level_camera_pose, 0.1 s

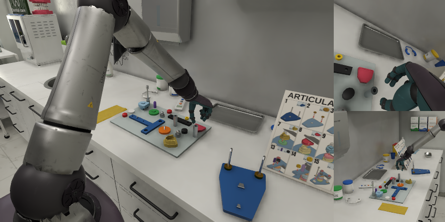R 132 437 734, 0 100 1, 89 0 46, 33, tips 15 23 125, 24 71 125, 6 71 125, -10 40 66, -21 39 59. Base. Camera 549, 0 48 88, 100 1 0
R533609433500600501589500546033t500500500i500500500m500500500r500500500l500500500 B500500500

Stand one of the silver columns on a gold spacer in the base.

R531611437500600500589500546033l499500500
